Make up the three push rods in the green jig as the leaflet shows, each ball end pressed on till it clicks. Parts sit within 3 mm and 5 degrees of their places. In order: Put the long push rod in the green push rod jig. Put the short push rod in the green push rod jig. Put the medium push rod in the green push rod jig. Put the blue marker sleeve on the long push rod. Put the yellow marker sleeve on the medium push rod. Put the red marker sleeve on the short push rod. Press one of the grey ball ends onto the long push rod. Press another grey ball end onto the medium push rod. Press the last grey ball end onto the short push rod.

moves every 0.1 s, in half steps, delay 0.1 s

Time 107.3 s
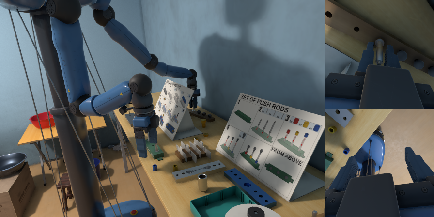C518 R476600435500600500470500405094e410564474 L540633642500600500576500435024e475542607

L500500500500500500500
hold
hold
hold
hold
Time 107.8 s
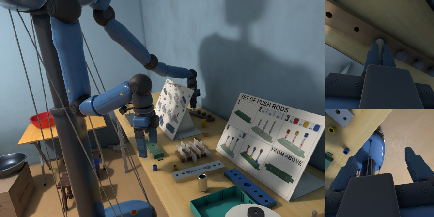C518 R476600435500600500470500405094e410564474 L540633642500600500576500435011e475542607

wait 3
L500480500
L498454499
L498428499
L499410497
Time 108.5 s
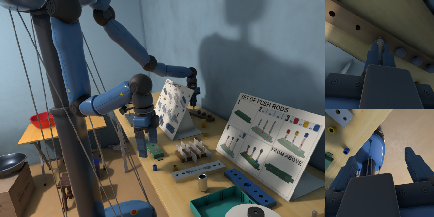C518 R476600435500600500470500405094e410564474 L540628642500600501576500435011e473545606

L501400492499500502500
L504400480
L507420455
L511442429
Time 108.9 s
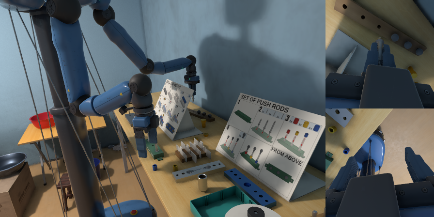C518 R476600435500600500470500405094e410564474 L540607640500600501576500436011e469548603

L515468409
L516488396
L515496392
L514498394
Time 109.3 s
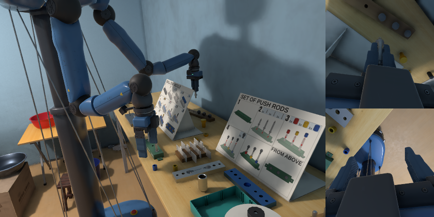C518 R476600435500600500470500405094e410564474 L543599622500600501576501435011e469550595

L514500394
L516500395
L516500395
L514500394
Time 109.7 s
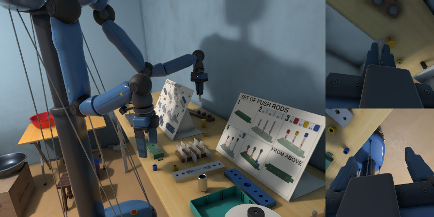C518 R476600435500600500470500405094e410564474 L547599598500600501576501435011e469551586

L514498394498500499500
L516498395
L516500396
L514498396
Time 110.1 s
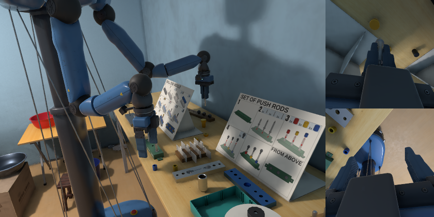C518 R476600435500600500470500405094e410564474 L552599571500600500576500436011e473549575

L514498394
L512498395
L494498396
L477498402
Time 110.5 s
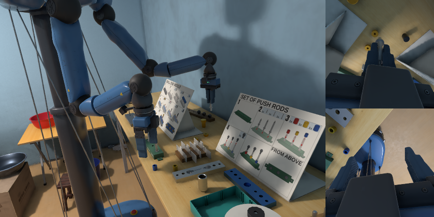C518 R476600435500600500470500405094e410564474 L554599548500600500577500436011e477545565

L463500425
L456498448
L460500467
L463500479
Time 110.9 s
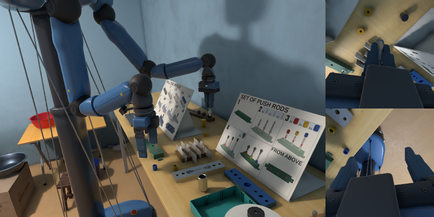C518 R476600435500600500470500405094e410564474 L548599533500600500576500436011e473547561

L447500481
L428498482
L407500495
L397500515
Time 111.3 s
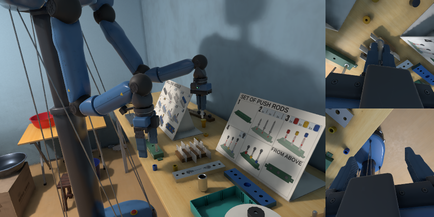C518 R476600435500600500470500405094e410564474 L536599528500600500576500436011e464552561

L401500538
L409500556
L425502574
L444502587
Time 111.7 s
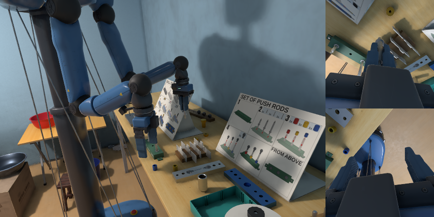C518 R476600435500600500470500405094e410564474 L512599537501600500576499435011e440562572

L464502600
L477502605
L483502607
L483500607
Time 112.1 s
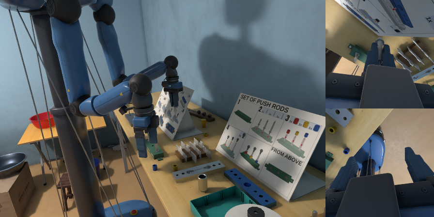C518 R476600435500600500470500405094e410564474 L504599558500600499576499436011e429564578

L485500602
L486502594
L491502572
L495500545
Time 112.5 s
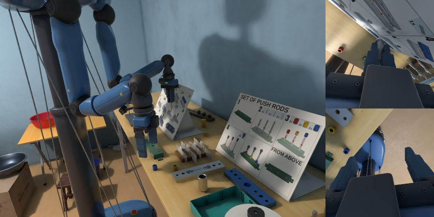C518 R476600435500600500470500405094e410564474 L500599577500600499576499436011e424564580

L499500523
hold
hold
hold
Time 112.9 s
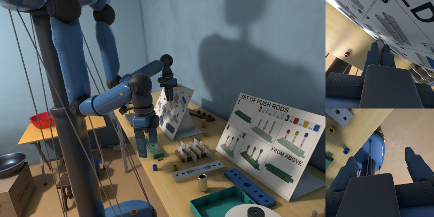C518 R476600435500600500470500405094e410564474 L500599584500600500576500435011e423564579

B499498501
B498494502
B497487504
B495480507
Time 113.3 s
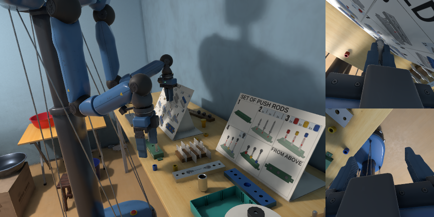C518 R476599434500600499470499405094e409564472 L499600583500600500577500436011e422564577

B493473509
B492467511
B492462513
B491458514
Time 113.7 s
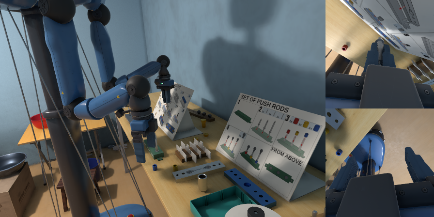C518 R474599424500600500473500404094e407564458 L493599573500600500579500438011e416564564

B489455515
B489453516
L498498499 B489452516
B489452516
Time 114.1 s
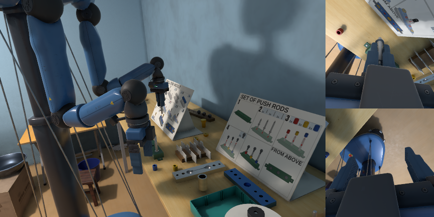C518 R473599408500600500477500403094e404564438 L484599557500600500582500442011e407564544

B489453516
B489454516
B490457515
B491461513
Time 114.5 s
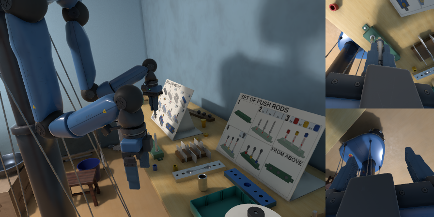C518 R472600393500600500482500402094e402564423 L477599543500600500584500446011e402564529

B492466511
B493472510
B495478508
B496484505
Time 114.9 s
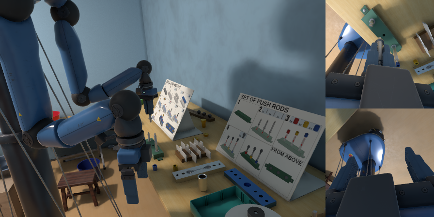C518 R472600380500600500485500401094e401564408 L471599530500600500586500449011e397564514

B497490503
hold
hold
hold
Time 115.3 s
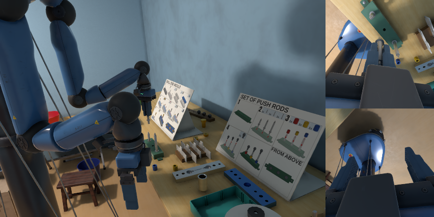C518 R472600376500600500486500401094e400564404 L470599527500600500586500450011e395564510

hold
hold
hold
L504502482
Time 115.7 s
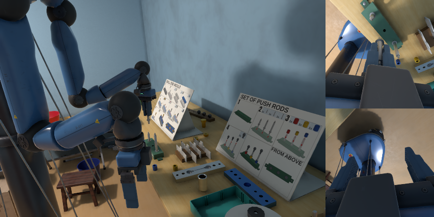C518 R472600377500600500486500401094e400564404 L470599527500600500586500450011e395564510

L510508469
L509528470
L506546478
L503558488
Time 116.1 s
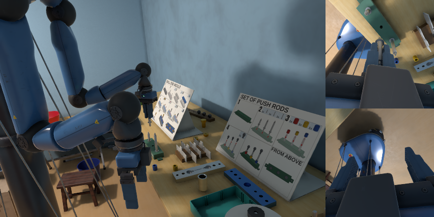C518 R472600377500600500486500401094e400564404 L471602522500600500586500450011e395564510

L500564496
L497566501
L499562502
L500548500
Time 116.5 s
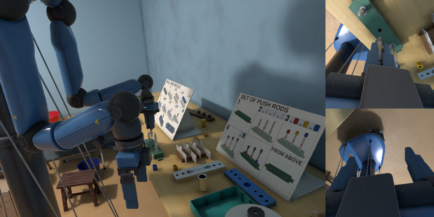C518 R472600377500600500486500401094e400564404 L472618520499600500586500450011e393564509

L500532500
L500516500
hold
L500500500
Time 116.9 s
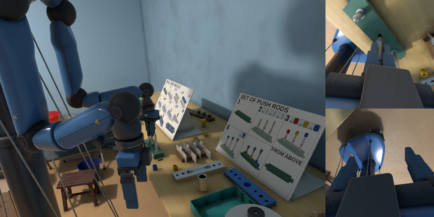C518 R472600377500600500486500401094e400564404 L472624521500600500586500450011e393564509

hold
hold
L501506503
L501516503
L499520502
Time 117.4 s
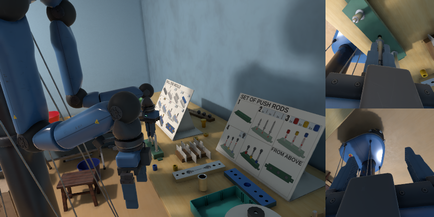C518 R472600377500600500486500401094e400564404 L472626521500600500586500450011e393564509

L499518502
L500516500
L500516500
L500516500
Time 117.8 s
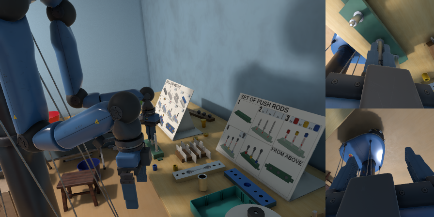C518 R472600377500600500486500401094e400564404 L472630521500600500586500450011e393564509

L500516500
hold
L500502500501500498500
hold
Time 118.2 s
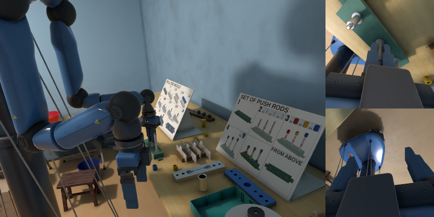C518 R472600377500600500486500401094e400564404 L472633521500600500586500450011e393564509

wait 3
L500500500500500500533
L500498500
L500482500
L500462500
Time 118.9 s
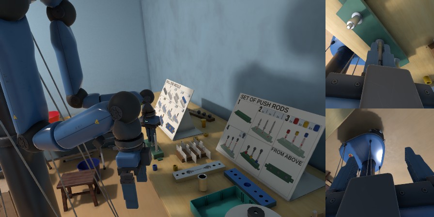C518 R472600377500600500486500401094e400564404 L472632521500600500586500450015e393564509

L500446500499500502500
L500436500
L501432494
L502434482
